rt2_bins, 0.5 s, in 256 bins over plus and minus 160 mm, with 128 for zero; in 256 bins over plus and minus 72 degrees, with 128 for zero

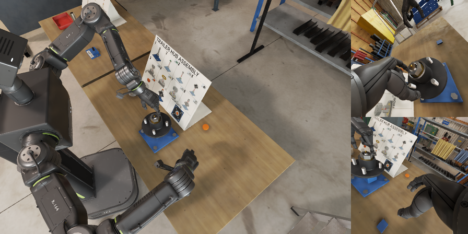R 518 -304 181, -20 28 -94, 82 57 0, 55, tips 13 6 105, 20 73 105, 6 73 105, -8 34 55, -18 33 50. L 465 -33 168, 0 0 -100, -71 71 0, 38, tips 12 -8 104, 14 -80 104, 6 -37 62, -8 -34 56, -18 -33 50. Base. Camera 444 -573 936, 12 52 -84, 96 -29 -3

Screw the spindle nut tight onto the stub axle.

0 128 128 128 128 128 128 83 128 128 128 128 128 128 128 128 128 128 128 128 128 128 128 115 111 128 128 128 128 180 128 128 128 127 136 129 128 128 128 128 128 128 128 128 128 128 128 128
